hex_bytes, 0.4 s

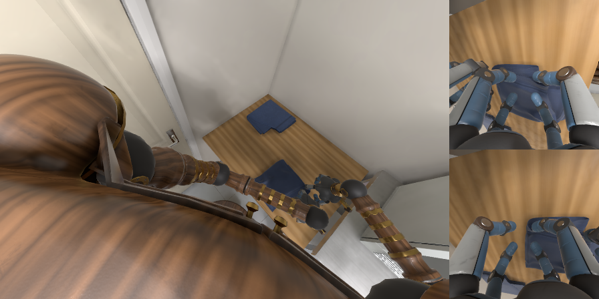R 528 880 180, 7 98 21, -98 2 22, 51, tips 0 -37 178, 35 0 177, 0 34 178, -35 0 177. L 408 879 101, 24 93 28, -19 33 -92, 54, tips 0 38 178, 36 0 178, 0 -36 178, -36 0 178. Base. Camera 971, 0 90 45, 100 0 0

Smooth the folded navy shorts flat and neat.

8729038A66B87ED864C7E8008467EC7C78007F18007B97EF8398007F06F780B88D8687A8891B8A80082D81F86E80082C80079083179380082C800800800
